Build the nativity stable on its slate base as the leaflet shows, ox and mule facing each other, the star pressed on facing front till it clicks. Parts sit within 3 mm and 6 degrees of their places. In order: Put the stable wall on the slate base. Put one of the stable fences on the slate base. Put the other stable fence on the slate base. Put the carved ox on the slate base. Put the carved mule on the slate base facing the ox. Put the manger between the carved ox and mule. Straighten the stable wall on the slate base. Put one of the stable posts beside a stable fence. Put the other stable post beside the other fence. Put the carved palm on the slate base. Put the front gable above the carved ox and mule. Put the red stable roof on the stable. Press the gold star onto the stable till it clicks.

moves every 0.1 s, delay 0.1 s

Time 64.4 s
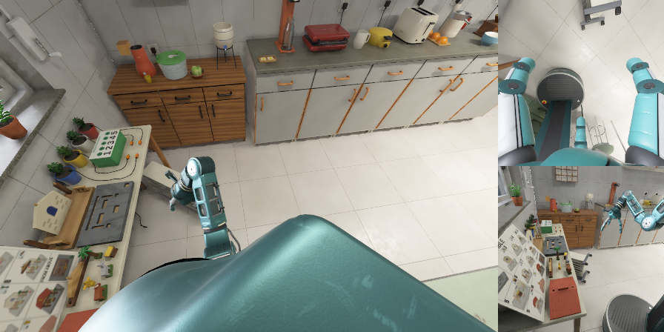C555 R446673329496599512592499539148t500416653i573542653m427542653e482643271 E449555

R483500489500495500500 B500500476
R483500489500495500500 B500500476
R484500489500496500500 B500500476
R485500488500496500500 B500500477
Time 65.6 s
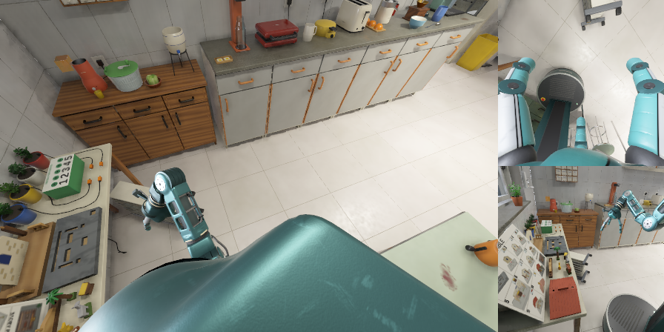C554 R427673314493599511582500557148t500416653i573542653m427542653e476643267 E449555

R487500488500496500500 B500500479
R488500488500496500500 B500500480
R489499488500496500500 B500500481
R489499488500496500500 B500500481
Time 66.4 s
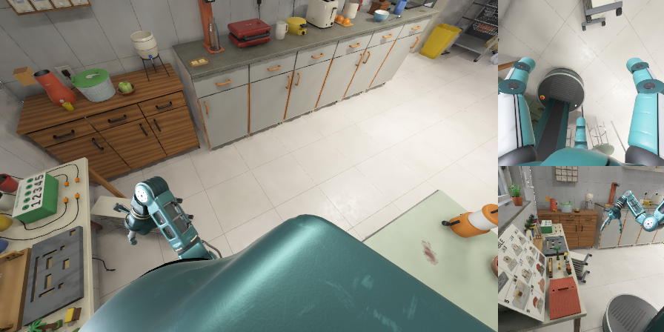C554 R417672303491599509575500567148t500416653i573542653m427542653e473644264 E449555

R491500488500497500500 B500500483
R491500488500497500500 B500500483
R491500488500496500500 B500500483
R492500489500496500500 B500500483
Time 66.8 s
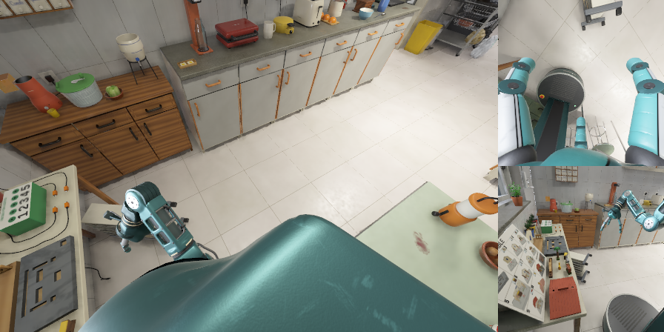C554 R413672298491599509571500570148t500416653i573542653m427542653e471644262 E449555

R492500489500497500500 B500500484
R492500490500497500500 B500500485
R493500489500497500500 B500500485
R493500489500497500500 B500500485
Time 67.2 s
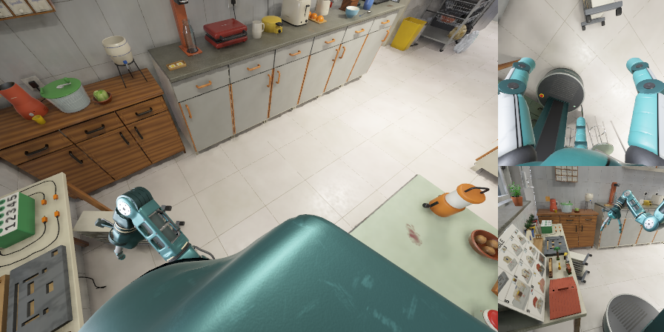C555 R409672294491599509567499574148t500416653i573542653m427542653e470644261 E449555

R493500489499497501500 B500500486
R494500490499497501500 B500500487
R495500490500497500500 B500500487
R495500491500497500500 B500500487
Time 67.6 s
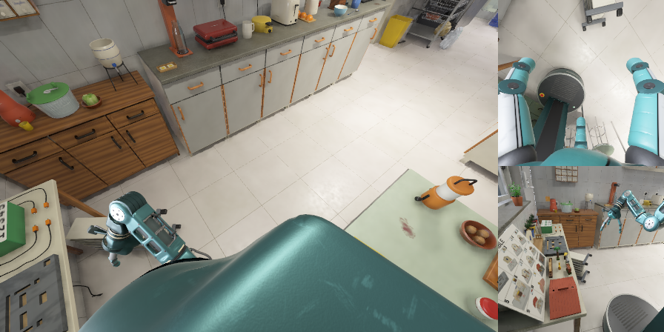C554 R406672289490599508564500577148t500416653i573542653m427542653e469644260 E449555

R495500491500497500500 B500500488
R494500491500497500500 B500500488
R495500491500498500500 B500500489
R495500492500498500500 B500500489
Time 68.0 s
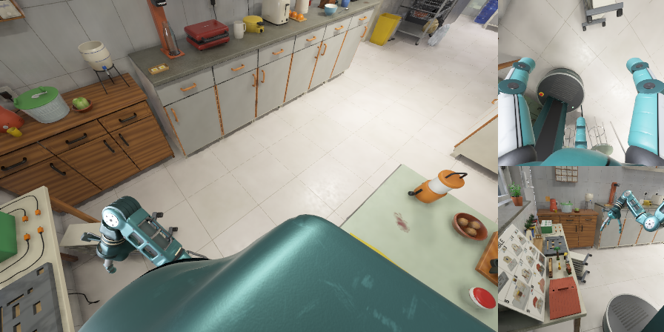C554 R404672285490599508561500579148t500416653i573542653m427542653e468644258 E449555

R496500492500498500500 B500500490
R496500493500498500500 B500500490
R496500492500498500500 B500500491
R496500493500498500500 B500500492
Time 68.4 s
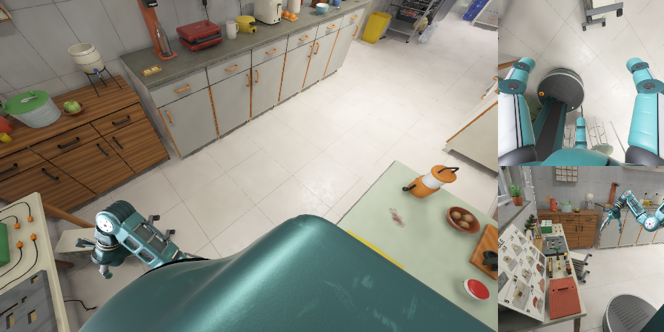C554 R402673282490599508558500581148t500416653i573542653m427542653e467644257 E449555

R497500493500498500500 B500500492
R497500494 B500500493
R498500494499498500500 B500500493
R498500495 B500500494
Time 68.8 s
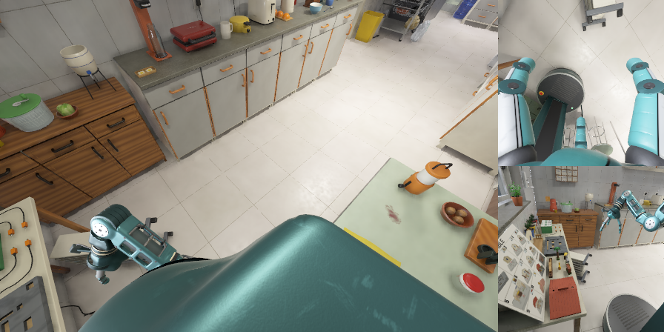C554 R401673279490599508556500583148t500416653i573542653m427542653e467644257 E449555

R497500495500499500500 B500500494
R497499495500499500500 B500500495
R498499496 B500500495
R499500496500499500500 B500500496
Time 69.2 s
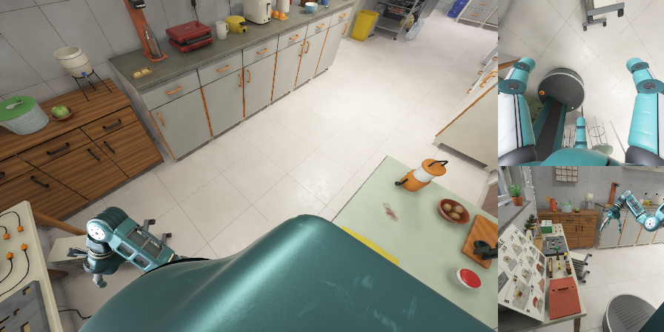C554 R400672277490599507555500584148t500416653i573542653m427542653e466644256 E449555

R499500496500498500500 B500500496
R498500497 B500500497
R498500498 B500500497
R499500498
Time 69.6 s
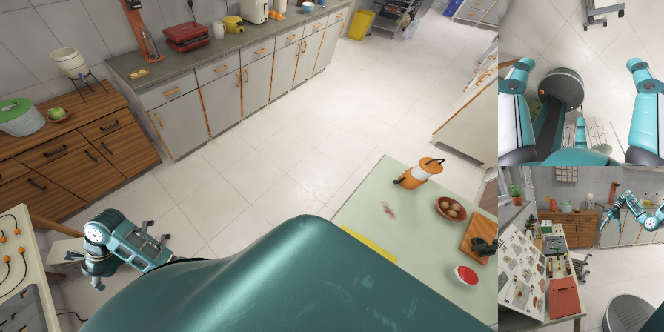C554 R399672275489599507553500585148t500416653i573542653m427542653e466644256 E449555

R499500498 B500500499
R499500498500499500500
R500500498
hold
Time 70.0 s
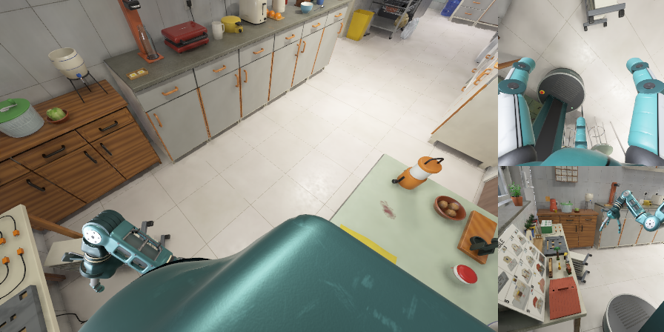C554 R399673274489599507552500585148t500416653i573542653m427542653e466644256 E449555

R500500499
hold
hold
R500500500500501500500
R503501503500506502500t500506500i495497500m505497500
